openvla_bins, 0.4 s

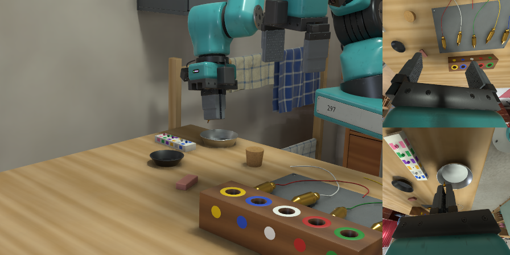R 48 -28 1325, 4 100 -3, 73 -1 69, 4. L 161 -109 1014, -2 96 27, 49 24 -84, 94. Camera 395, 2 -96 -27

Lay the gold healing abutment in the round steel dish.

139 139 135 128 125 137 17 128 128 128 128 128 128 255
